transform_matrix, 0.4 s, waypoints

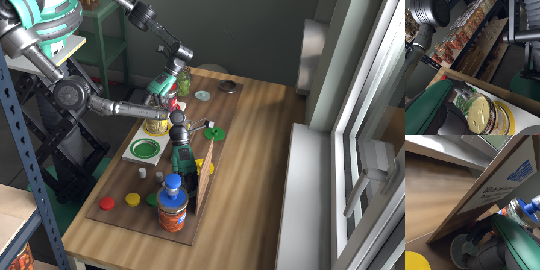R 620 -283 39, 4 -6 -100, 50 -86 7, 21, tips 15 29 124, 24 65 125, 6 65 126, -10 40 66, -21 39 60. L 419 -30 129, 0 0 -100, 53 85 0, 75, tips 15 -2 124, 24 -92 126, 6 -92 125, -10 -43 56, -22 -42 51. Base. Camera 806 -1079 963, -14 74 -65, 97 25 7
right matrix: 0.865 0.500 0.035 0.620 0.501 -0.863 -0.060 -0.283 0.000 0.070 -0.998 0.039; gripper: 0.021; thumb: 0.015 0.029 0.124; index: 0.024 0.065 0.125; middle: 0.006 0.065 0.126; ring: -0.010 0.040 0.066; little: -0.021 0.039 0.060
left matrix: -0.849 0.528 0.002 0.419 0.528 0.849 -0.001 -0.030 -0.002 0.000 -1.000 0.129; gripper: 0.075; thumb: 0.015 -0.002 0.124; index: 0.024 -0.092 0.126; middle: 0.006 -0.092 0.125; ring: -0.010 -0.043 0.056; little: -0.022 -0.042 0.051
base: 0.000 0.000 0.000

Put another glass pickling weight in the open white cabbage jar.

right matrix: 0.865 0.500 0.035 0.620 0.501 -0.863 -0.060 -0.284 0.000 0.069 -0.998 0.039; gripper: 0.000; thumb: 0.016 0.046 0.120; index: 0.023 0.057 0.123; middle: 0.006 0.057 0.122; ring: -0.009 0.040 0.063; little: -0.021 0.039 0.057
left matrix: -0.849 0.528 0.002 0.418 0.528 0.849 0.000 -0.028 -0.001 0.001 -1.000 0.150; gripper: 0.084; thumb: 0.015 0.004 0.124; index: 0.024 -0.098 0.126; middle: 0.006 -0.098 0.125; ring: -0.011 -0.043 0.056; little: -0.021 -0.041 0.051
